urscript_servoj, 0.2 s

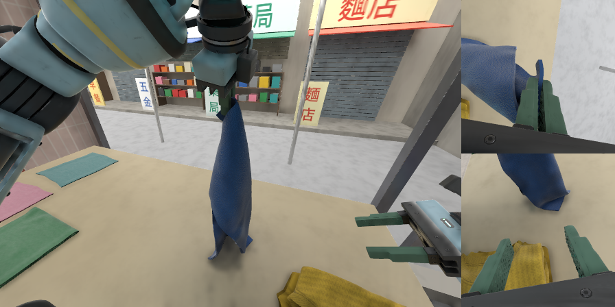R joints 99 60 -63 107 128 -61 -53, 490 -162 1022, 1 87 -50, 100 -1 1, 59. L joints 152 27 -78 93 90 -112 -31, 516 149 1247, 49 17 -85, 87 -12 48, 3. Torso joints 385. Base. Head 20 28. Camera 208 31 1316, 83 30 -47, 34 -94 0
servoj([1.7225, 1.0526, -1.0919, 1.8679, 2.2423, -1.0656, -0.9321]) # right
rq_move(117) # right
servoj([2.6527, 0.4719, -1.3673, 1.6287, 1.5644, -1.9551, -0.5430]) # left
rq_move(247) # left
set_torso([0.385])
set_base([0.000, 0.000, 0.0000])
set_head([0.3474, 0.4888])

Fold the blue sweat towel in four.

servoj([2.6538, 0.4715, -1.3657, 1.6342, 1.5508, -1.9469, -0.5892]) # left
rq_move(243) # left
set_base([0.000, 0.000, 0.0001])
